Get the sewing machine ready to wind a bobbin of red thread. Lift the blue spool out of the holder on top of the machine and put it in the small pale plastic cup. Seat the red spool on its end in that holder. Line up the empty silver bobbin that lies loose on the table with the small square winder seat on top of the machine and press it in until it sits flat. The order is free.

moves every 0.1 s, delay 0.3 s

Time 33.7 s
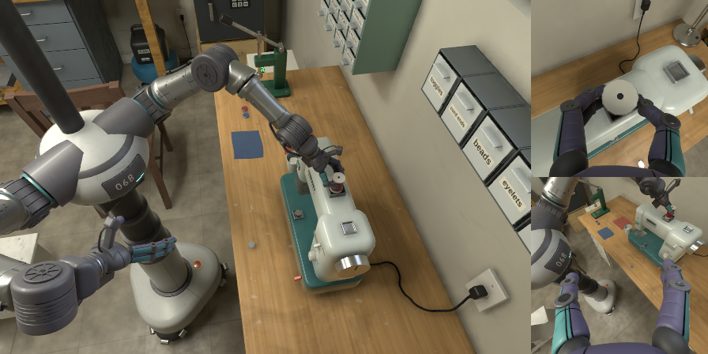C554 R453621311533557575591503459083t500450596i508549597m492549597e389609301 L545669371565572475463500407025t500519596i508483597m492482597e474614407

hold
L500500500
hold
Lt500485495i500512496m500513496
Lt500497500i500502500m500502500
Lt500501500i500499500m500499500
hold
Lt500500499m500499500
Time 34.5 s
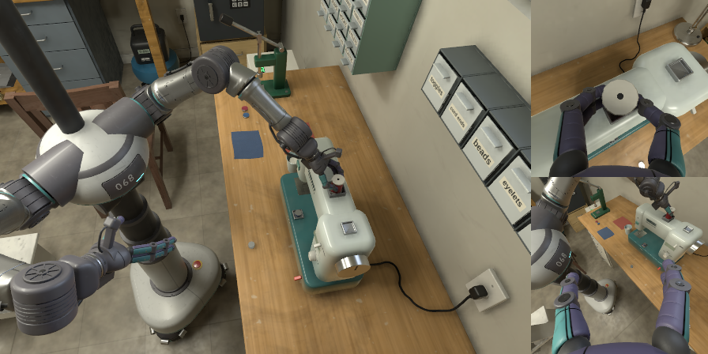C554 R453621311533557575591503459083t500450596i508549597m492549597e389609301 L545670371565572475463500407025t500519596i508483597m492482597e474615406

Lt500500499i500499500
Lt500503500i500496500m500496500
Lt500504500m500497500
Lt500503500
Lt500501500i500498500m500498500
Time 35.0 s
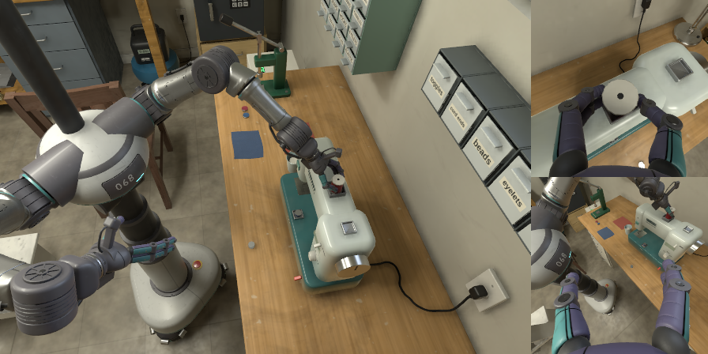C554 R453621311533557575591503459083t500450596i508549597m492549597e389609301 L545670371565572475463500407030t500521595i508480597m492480597e474615406

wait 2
L500496500t500502501i500497500m500497500
L500492500t500504501i500496500m500496500
L500488500
L498484501t500502500
L490483502500502500500
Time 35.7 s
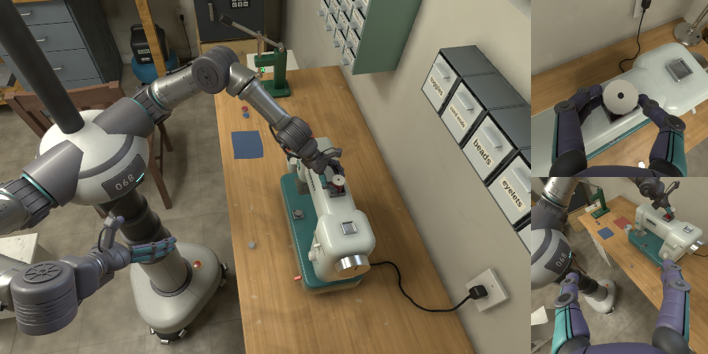C554 R453621311533557575591503459083t500450596i508549597m492549597e389609301 L545670371565572475463500407037t500525596i508476597m492476597e474614407

L480486501501506500500e486483508
L468496498503510500500e481480504
L459508495504513500500e479481499
L457521492504514500500e482486490
L460531490504515500500
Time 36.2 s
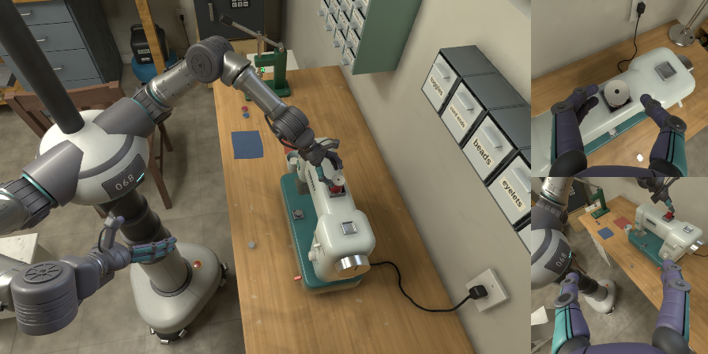C554 R453621311533557575591503459083t500450596i508549597m492549597e389609301 L539662371563572472458501409044t500528596i508473597m492473597e468607410

L464537490504515500500
L468541490504515500500e493508465
L470543491503515500500
L473544493503515500500
L474545494504515500500
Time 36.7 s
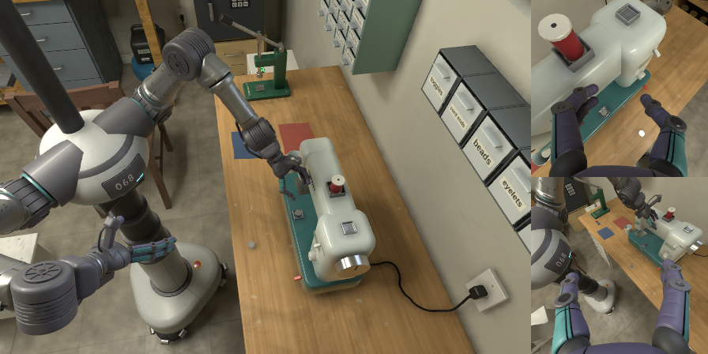C554 R453621311533557575591503459083t500450596i508549597m492549597e389609301 L518677366555574461435508424044t500528596i508473597m492473597e460605398

L475546495504515500500
L477547497504515500500e509534475
L478547498504515500500e510537479
L479548500503515499500e513538486
L481548502503515499500e516540493
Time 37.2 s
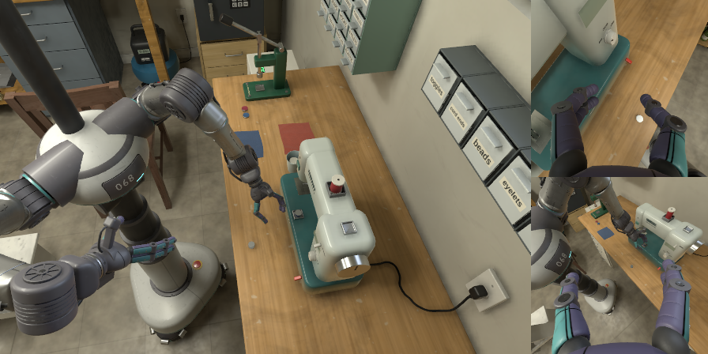C554 R453621311533557575591503459083t500450596i508549597m492549597e389609301 L504701362542577453417513446044t500528596i508473597m492473597e463619380

L483548504504514500500e513541495
L484546505504514500500
L487538504503512500500
L490528503502508500500e505525501
L495515503501504500500e508513507
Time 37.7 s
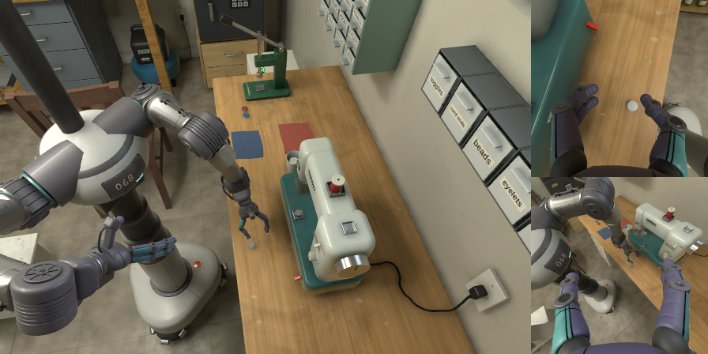C554 R453621311533557575591503458083t500450596i508549597m492549597e389609301 L493727363529581449406516471044t500528596i508473597m492473597e469641375

L498506502e506504506
L500501500500501500500e502500502
Le501499501
hold
hold
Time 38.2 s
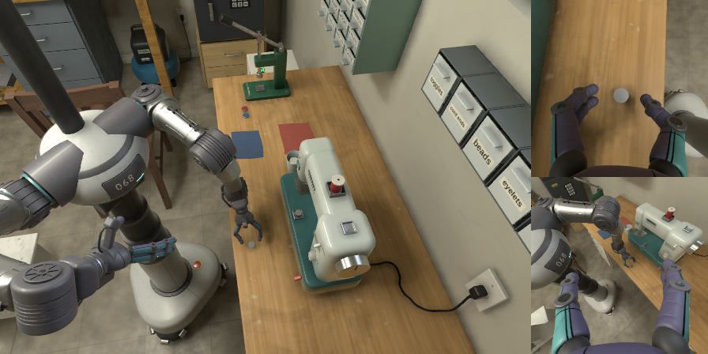C554 R453621311533557575591503459083t500450596i508549597m492549597e389609301 L490738364524582448403517482044t500528596i508473597m492473597e471648377

L500503500t500498500i500502500m500502500
L500508499t500495500i500505500m500505500
L500511498t500491500i500509500m500509500
L501512498t500489500i500511500m500511500
L500511498t500488500i500512500m500512500
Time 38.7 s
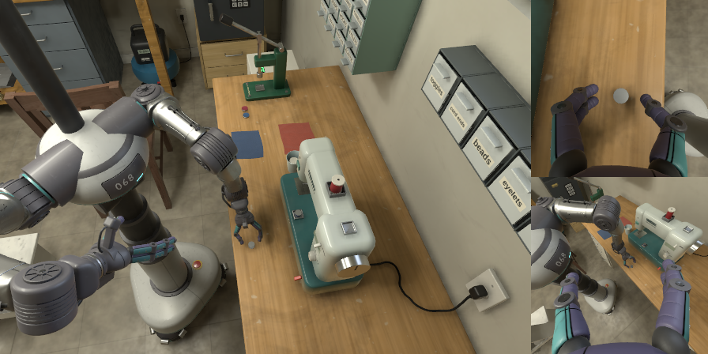C554 R453621311533557575591503458083t500450596i508549597m492549597e389609301 L490738364524582448403517482044t500528596i508473597m492473597e471649377

L500508499t500489500i500512500m500512500
L500505499t500495498i500504499m500504499
Lt500491496i500507497m500507497
L501502500t500486494i500508496m500511495
Lt500487495
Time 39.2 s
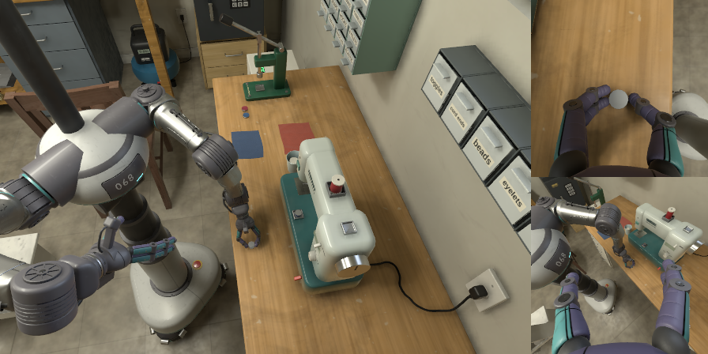C554 R453621311533557575591503458083t500450596i508549597m492549597e389609301 L490744363524582447403517482016t500514596i508487597m492486597e471654377

Li500506498m500512496
Li500502500m500513495
hold
hold
hold
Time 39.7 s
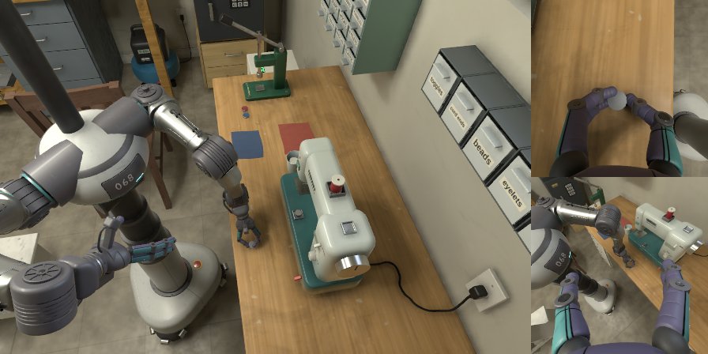C554 R453621311533557575591503458083t500450596i508549597m492549597e389609301 L490744363524582447403517482011t500511595i508492595m492486596e471654377

L500494500
L500486500
L503476498500498500500t500491496i500500501
L506468496499495499500t500493498i500499501m500511497
L509458494499493499500m500511496
L511451493498492498500t500493497
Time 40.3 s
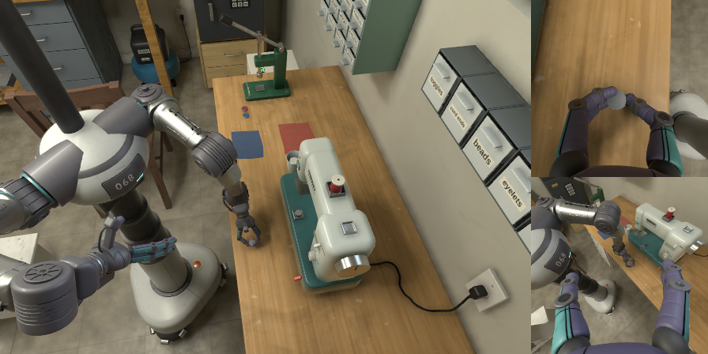C554 R453621311533557575591503459083t500450596i508549597m492549597e389609301 L491738363524582448403517481011t500511595i508492595m492486596e471649377

L514449493498491498500
L516449492498491499500e489455512
L518449491498491499500e490458518
L520450491498491498500e490462521
L523452490499491498500
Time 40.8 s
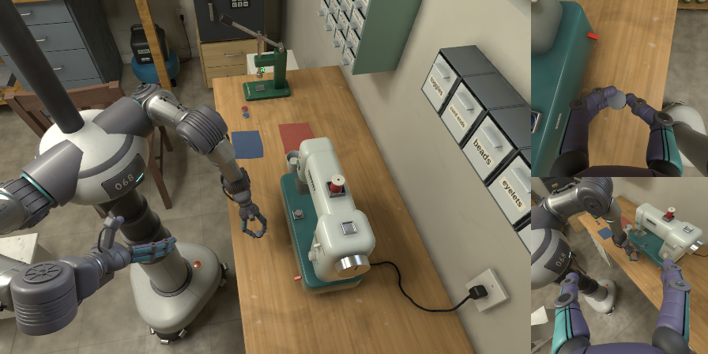C554 R453621311533557575591503458083t500450596i508549597m492549597e389609301 L497713359534579450408519467011t500511595i508492596m492486597e466626379

L526453490498491499500
L529455489498491499500
L531458488498492498500
L535461487498491498500
L539465487498491498500
